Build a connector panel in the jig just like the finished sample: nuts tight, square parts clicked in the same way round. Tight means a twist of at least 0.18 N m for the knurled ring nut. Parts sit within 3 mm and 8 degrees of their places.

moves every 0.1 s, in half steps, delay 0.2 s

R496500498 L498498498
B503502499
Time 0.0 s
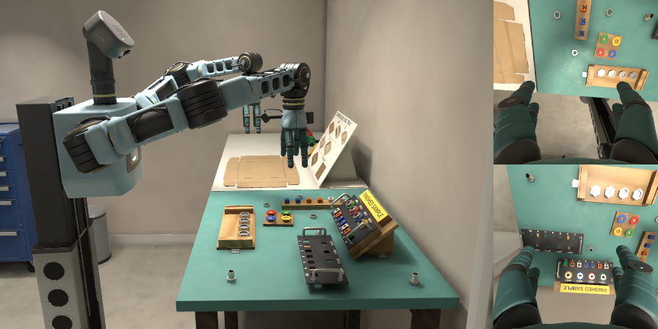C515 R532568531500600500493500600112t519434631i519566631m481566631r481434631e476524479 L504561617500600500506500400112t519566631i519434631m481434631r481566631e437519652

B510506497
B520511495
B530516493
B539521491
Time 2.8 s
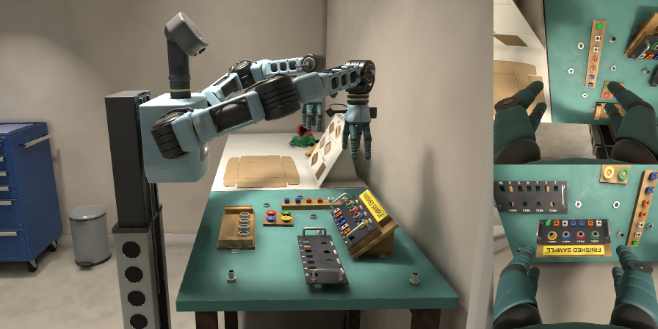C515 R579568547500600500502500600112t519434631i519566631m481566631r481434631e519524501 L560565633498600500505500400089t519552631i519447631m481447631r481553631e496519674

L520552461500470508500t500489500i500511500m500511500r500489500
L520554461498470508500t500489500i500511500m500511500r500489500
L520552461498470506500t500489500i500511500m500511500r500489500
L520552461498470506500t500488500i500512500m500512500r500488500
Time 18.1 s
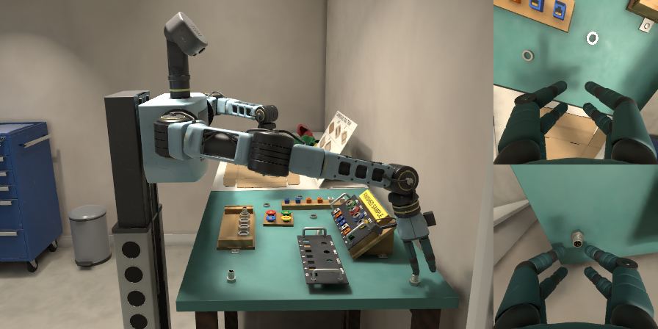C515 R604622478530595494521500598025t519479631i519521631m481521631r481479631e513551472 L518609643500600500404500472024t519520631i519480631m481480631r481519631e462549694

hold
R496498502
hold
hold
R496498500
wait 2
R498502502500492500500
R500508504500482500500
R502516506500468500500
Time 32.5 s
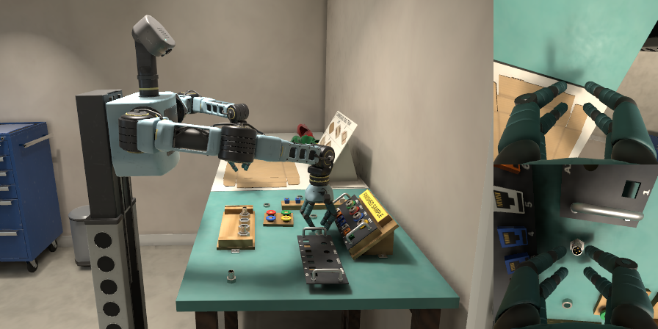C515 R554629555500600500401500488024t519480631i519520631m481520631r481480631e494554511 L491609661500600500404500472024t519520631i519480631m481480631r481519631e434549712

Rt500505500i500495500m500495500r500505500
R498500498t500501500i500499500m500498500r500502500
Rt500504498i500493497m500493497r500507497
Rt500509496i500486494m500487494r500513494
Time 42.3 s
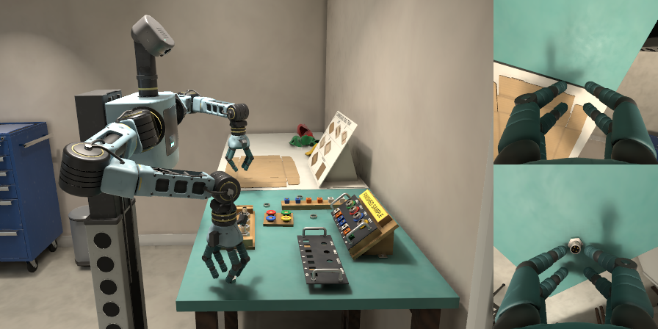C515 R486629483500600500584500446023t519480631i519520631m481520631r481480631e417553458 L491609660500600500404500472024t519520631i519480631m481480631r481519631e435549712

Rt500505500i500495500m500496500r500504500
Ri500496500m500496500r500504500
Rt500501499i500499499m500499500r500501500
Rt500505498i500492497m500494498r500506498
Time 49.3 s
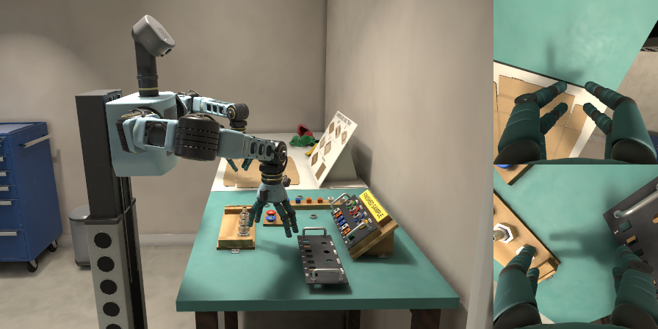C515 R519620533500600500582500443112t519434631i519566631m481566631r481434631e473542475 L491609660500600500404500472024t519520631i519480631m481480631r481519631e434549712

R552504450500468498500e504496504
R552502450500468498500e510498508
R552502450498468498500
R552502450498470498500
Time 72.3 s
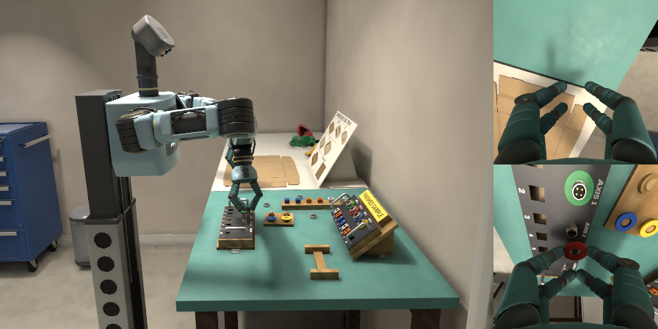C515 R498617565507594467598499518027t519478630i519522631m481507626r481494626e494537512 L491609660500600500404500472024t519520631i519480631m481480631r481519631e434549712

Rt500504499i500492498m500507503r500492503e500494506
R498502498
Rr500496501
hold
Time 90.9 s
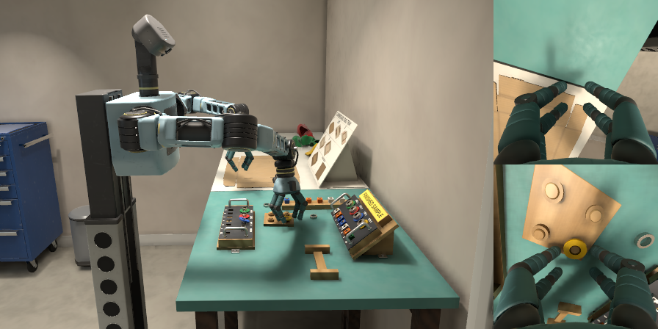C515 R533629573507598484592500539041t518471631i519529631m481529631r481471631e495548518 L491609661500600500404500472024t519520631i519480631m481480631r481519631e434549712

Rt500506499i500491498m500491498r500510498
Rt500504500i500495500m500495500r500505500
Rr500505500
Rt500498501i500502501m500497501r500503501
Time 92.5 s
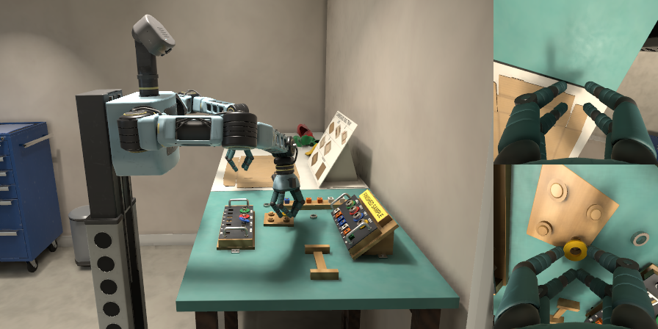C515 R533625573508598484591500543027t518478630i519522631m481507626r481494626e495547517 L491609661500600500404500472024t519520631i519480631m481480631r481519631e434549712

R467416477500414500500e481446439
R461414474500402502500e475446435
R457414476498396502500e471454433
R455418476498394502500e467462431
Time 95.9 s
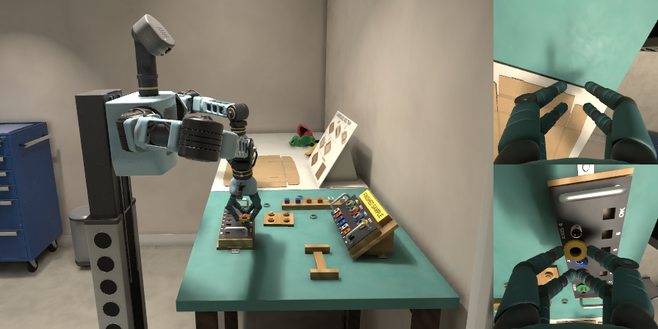C515 R497619556503598517401500513027t518478630i519522631m481507626r481494626e475543476 L491609660500600500404500472024t519520631i519480631m481480631r481519631e434549712

R491502472
R491504468
R493506474
R495510484
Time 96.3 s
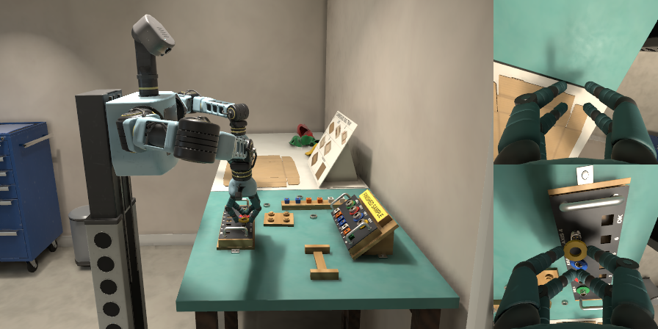C515 R497620553503598517401500513027t518478630i519522631m481507626r481494626e473543475 L491609660500600500404500472024t519520631i519480631m481480631r481519631e434549712

R498514494
R498518498
R498518500
R498516500
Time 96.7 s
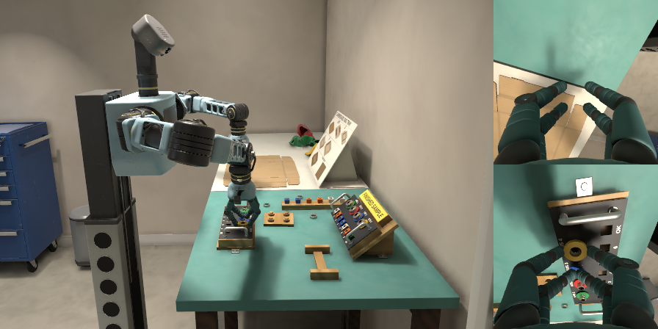C515 R496621551503598517401500513027t518478630i519522631m481507626r481494626e471544472 L491609660500600500404500472024t519520631i519480631m481480631r481519631e434549712

R498510498
hold
hold
hold
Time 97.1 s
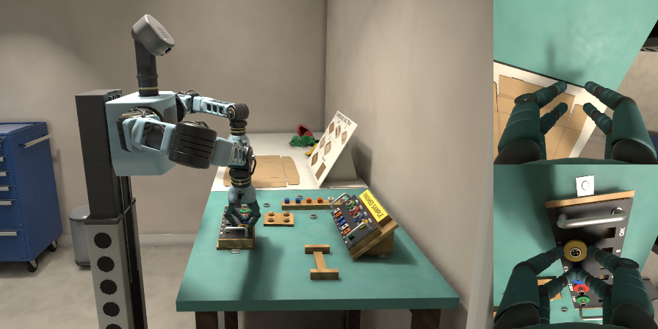C515 R496624551503598517401500512027t518478630i519522631m481507626r481494626e471545473 L491609660500600500404500472024t519520631i519480631m481480631r481519631e434549712

hold
Rt500509498i500483495m500496499r500503499
Rt500503499i500494498m500499499r500501499
Rt500499500i500501500m500501500r500499500
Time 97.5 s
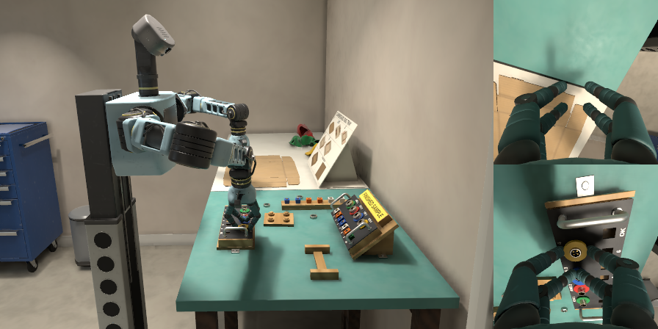C515 R496624551503598517401500513027t518478630i519522631m481507626r481494626e471546473 L491609660500600500404500472024t519520631i519480631m481480631r481519631e434549712

Rt500497500i500503500m500503500r500497500
Rt500495500i500505500m500505500r500495500
Rt500494500i500506500m500513503r500486503
Rt500497500i500503500m500515504r500484504
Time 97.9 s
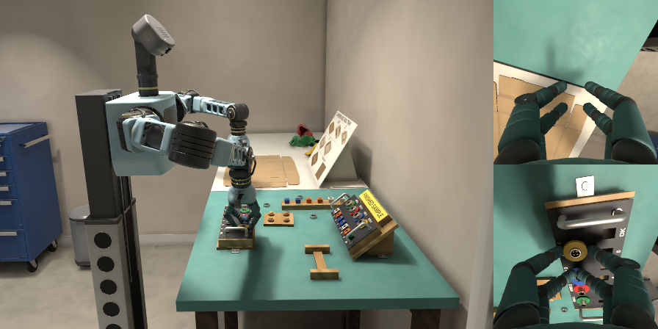C515 R496624551503598517401500513032t518475631i519524631m481509627r481492626e471546473 L491609660500600500404500472024t519520631i519480631m481480631r481519631e434549712

Rt500501501m500513504r500486504
R498498500t500502500i500499500m500509502r500491502
R498492500r500495501
R498484500
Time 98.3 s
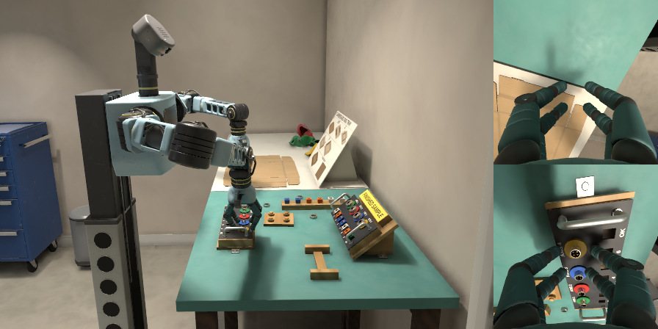C515 R496624551503598517401500513039t518472631i519528631m481523630r481477630e471546473 L491609660500600500404500472024t519520631i519480631m481480631r481519631e434549712

R500472502
R502464506r500499500
R509464520
R517472535
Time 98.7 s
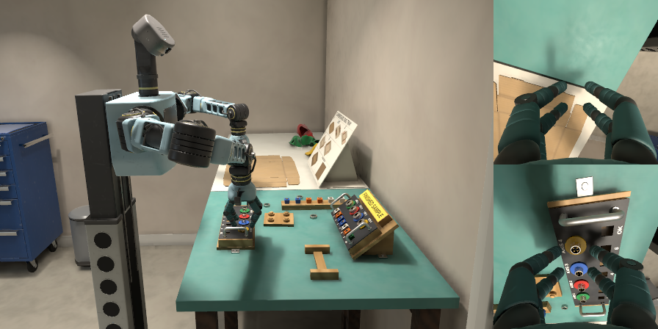C515 R497621551503598517401501513038t518473631i519527631m481526631r481474631e471545472 L491609660500600500404500472024t519520631i519480631m481480631r481519631e434549712

R526484551
R530494557e550490550
R526498551
R520498539
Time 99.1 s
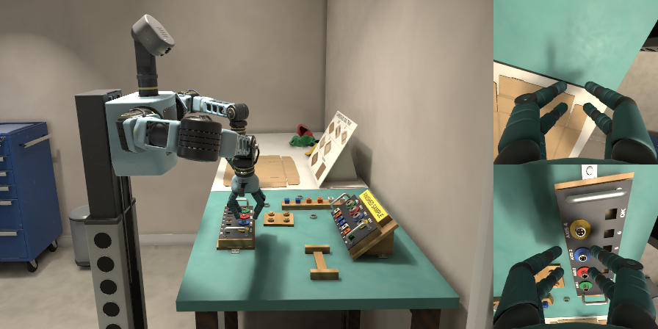C515 R500617557502599517401500513038t518473631i519527631m481526631r481474631e475543476 L491609660500600500404500472024t519520631i519480631m481480631r481519631e435549712

R511498522
hold
hold
R498500500
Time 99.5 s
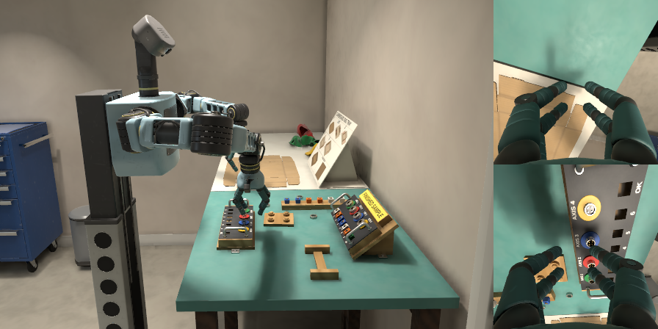C515 R503617563502599517401500513038t518473631i519527631m481526631r481474631e481542483 L491609661500600500404500472024t519520631i519480631m481480631r481519631e434549712

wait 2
R496496490 L508500492498496500500t500504500i500496499m500496500r500505500
R497492478498500500500 L525502483496490498500
R496486452 L551506468494478498500i500496500m500496500
R495484424496500502500 L576510453490468496500
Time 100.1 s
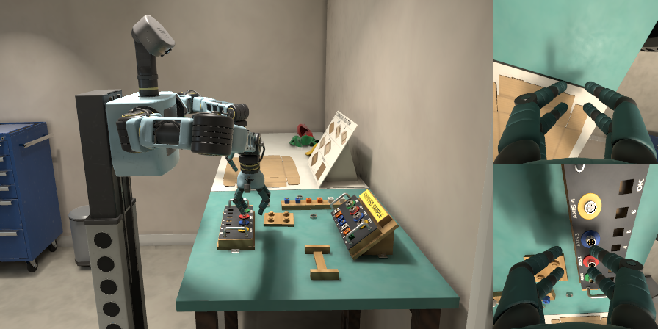C515 R503617563503598517401500513038t518473631i519527631m481526631r481474631e481542483 L491609660500600500404500471025t519521631i519479631m481479631r481520631e435549712

R495482390494500502500 L603514438486458493500
R492484364490500502500 L621516427484452491500
R490486345490500502500e389502421 L635518420485446487500
R489486337488500501500 L642518418485444485500
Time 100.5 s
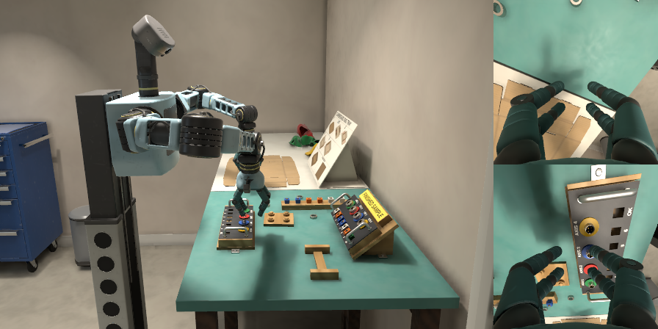C515 R503614553502599515401500513038t518473631i519527631m481526631r481474631e474542475 L502611654502600496410500457032t519524631i519476631m481476631r481524631e448542709

R489486335488500503500 L644516418485444483500
R489486335488500503500 L645516420483444481500
R489488333488500503500 L647516422485444481500
R489488335486500501500 L649514424487444479500
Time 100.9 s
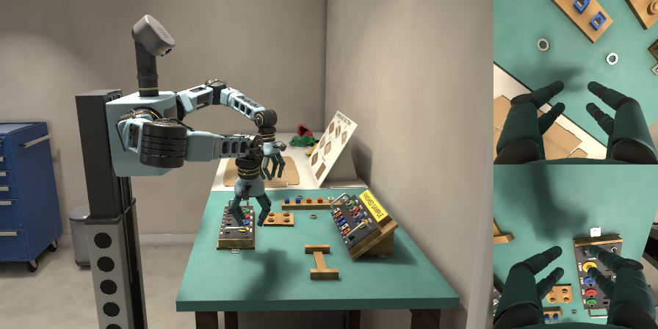C515 R502612527502599510401501513038t518473631i519527631m481526631r481474631e454543462 L525614642509599490427500432033t519524631i519476631m481476631r481524631e468537699

R488488347488500501500 L649514424489444480500
R490490365488500501500 L651512426489444478500
R490492396 L651512430491444478500
R493494426492500502500 L649512432493444476500
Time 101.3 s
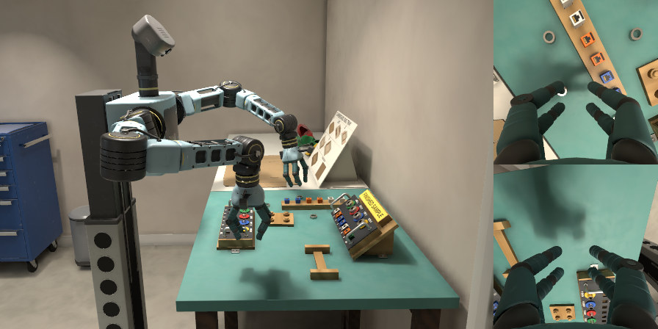C515 R501610501501600505401501512038t518473631i519527631m481526631r481474631e436547457 L550617629521597488451500413033t519524631i519476631m481476631r481524631e484539684

R496496458 L639510440495448478500
L622508447497454480500
R498498494 L592504462499464482500
L563502473499474486500
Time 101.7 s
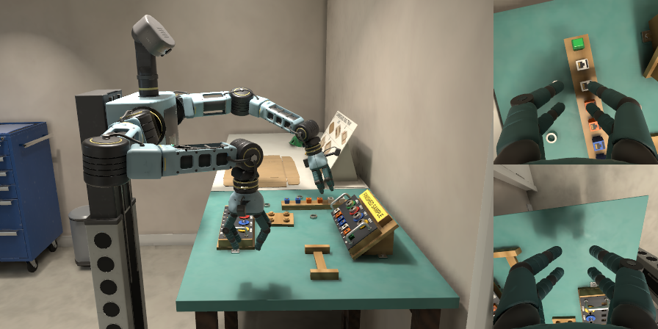C515 R500609486500600501401500513038t518473631i519527631m481526631r481474631e429549457 L575619618534594493480500402033t519524631i519476631m481476631r481524631e495545663

L535500485500484490500
hold
hold
hold
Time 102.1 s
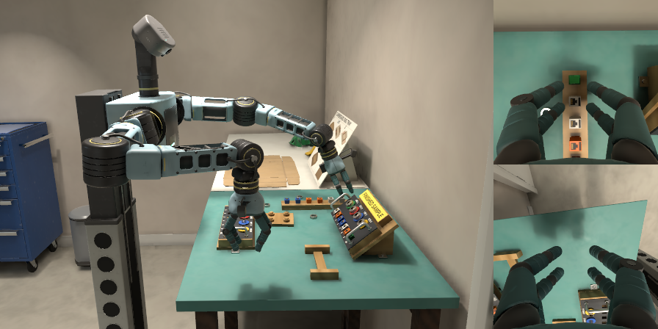C515 R500609485500600500401500513038t518473631i519527631m481526631r481474631e429549457 L588620612541591499497500400033t519524631i519476631m481476631r481524631e497551646

hold
hold
hold
hold
R498496504 L496496506
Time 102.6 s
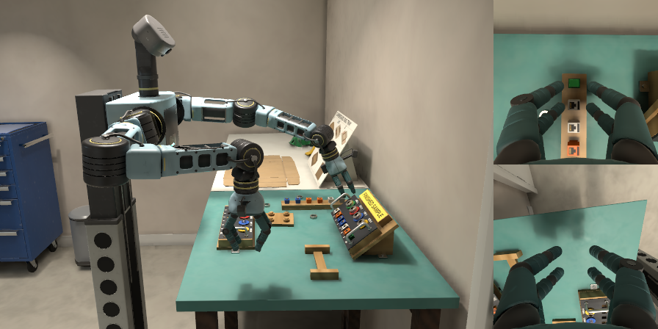C515 R500609485500600500401500513038t518473631i519527631m481526631r481474631e429549457 L589620612542591500498500400033t519524631i519476631m481476631r481524631e497552644

R498496506
hold
R498498504
hold
hold
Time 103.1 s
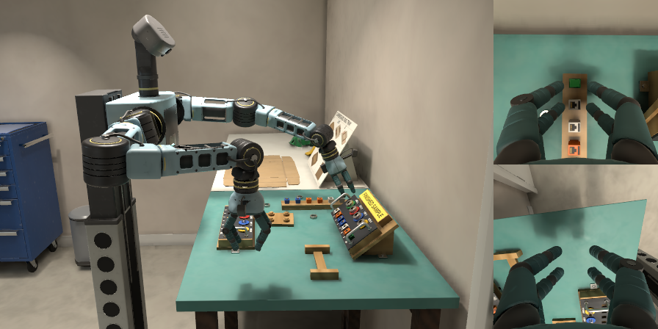C515 R500609486500600500401500513038t518473631i519527631m481526631r481474631e429548457 L588620613542591500498501400033t519524631i519476631m481476631r481524631e497552645

L496490502
L496480502
L496462502
L496446502
L498432504
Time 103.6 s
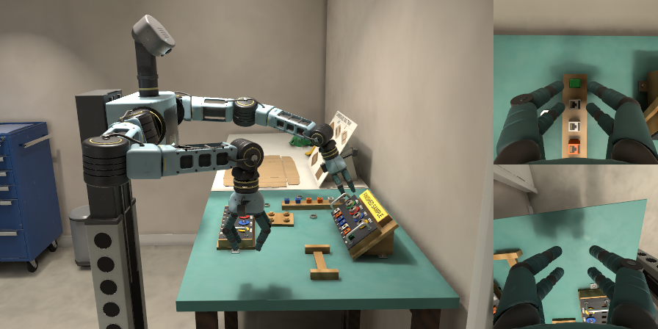C515 R500609486500600500401500513038t518473631i519527631m481526631r481474631e429548457 L588619613542591500498501400033t519524631i519476631m481476631r481524631e497551645

L496426502
L496424502
L496424502
L492426504
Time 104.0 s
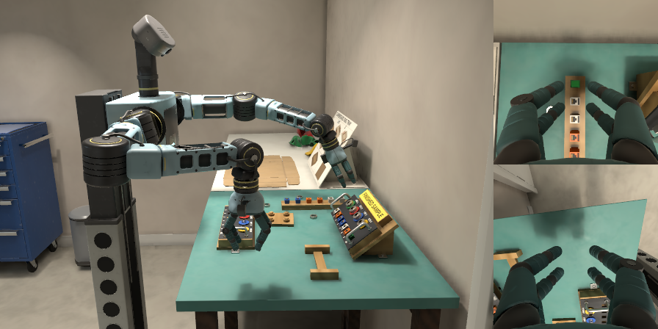C515 R500609486500600500401500513038t518473631i519527631m481526631r481474631e429548457 L589609613543590500498501400033t519524631i519476631m481476631r481524631e497546647

L482430503
L460444502e488452540
L440460503e482448557
L432476505
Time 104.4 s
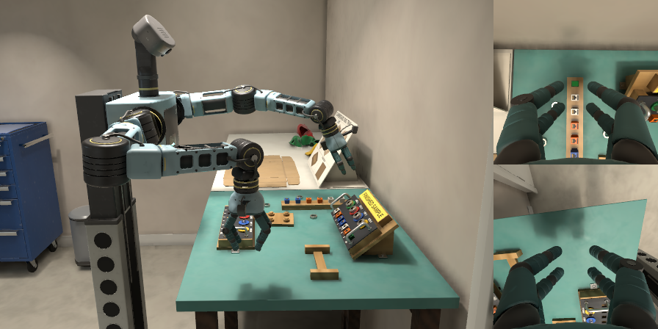C515 R500609486500600500401500513038t518473631i519527631m481526631r481474631e429548457 L588597613543590500498500400033t519524631i519476631m481476631r481524631e497539650

L438488505
L456496504
hold
hold
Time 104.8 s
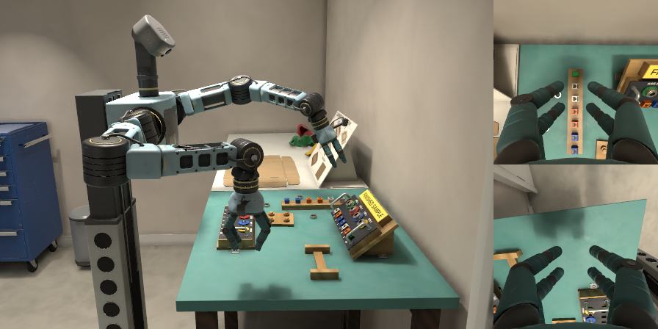C515 R500609486500600500401500513038t518473631i519527631m481526631r481474631e429549457 L578592613543590500498501400033t519524631i519476631m481476631r481524631e494532659

hold
hold
hold
B502500496
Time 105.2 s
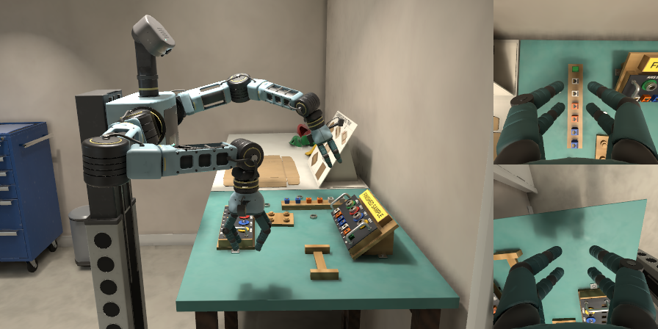C515 R500609486500600500401500513038t518473631i519527631m481526631r481474631e429549457 L576592613542591500498501400033t519524631i519476631m481476631r481524631e493531661

B508499485
B516498469
B524497453
B531496441
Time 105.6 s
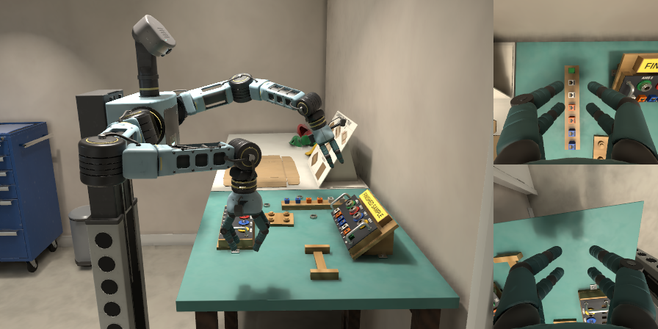C515 R498609483500600500401500515038t518473631i519527631m481526631r481474631e428549456 L578592608543590498495500400033t519524631i519476631m481475631r481524631e496531659

B535495434
B536494431
B535494432
B532495437
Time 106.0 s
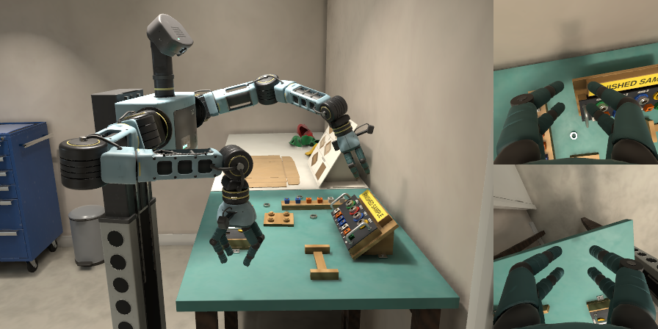C515 R493609466500600500406500533038t518473631i519527631m481526631r481474631e419548453 L594593575541591491478500403033t519524631i519476631m481475631r481524631e519531642

B527496447
B520497461
B512498477
hold
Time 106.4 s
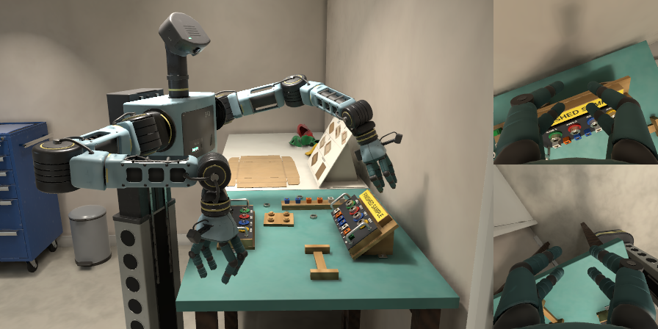C515 R484609450500600500413500549038t518473631i519527631m481526631r481474631e407549451 L602592540539591484461501408033t519524631i519476631m481475631r481524631e542530618

hold
hold
hold
hold
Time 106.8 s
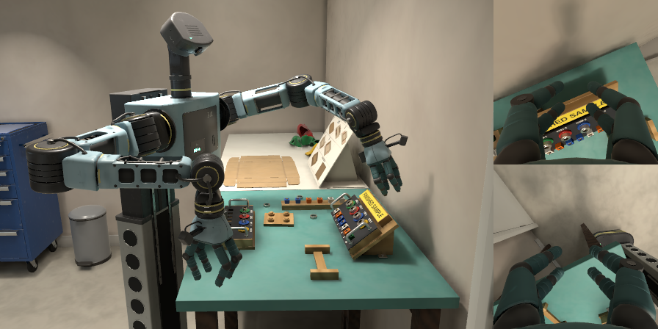C515 R482609449500600500414500551038t518473631i519527631m481526631r481474631e405549450 L602592535539591483459501409033t519524631i519476631m481475631r481524631e546530612

hold
hold
hold
L495498518502498504500
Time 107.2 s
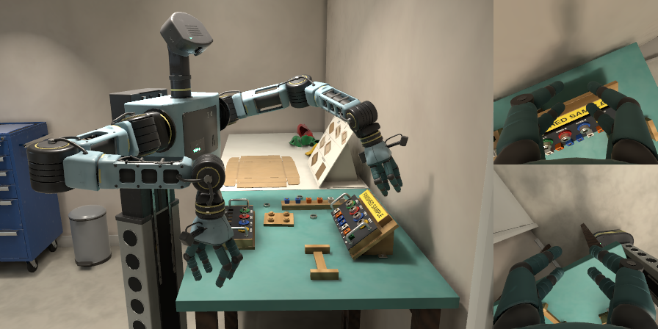C515 R482609448500600500414500551038t518473631i519527631m481526631r481474631e405549450 L602592535539591483459501409033t519524631i519476631m481475631r481524631e546531612

L490502536504496510500
L485504565507490518500
L478506597511486526500
L471504629514480537500
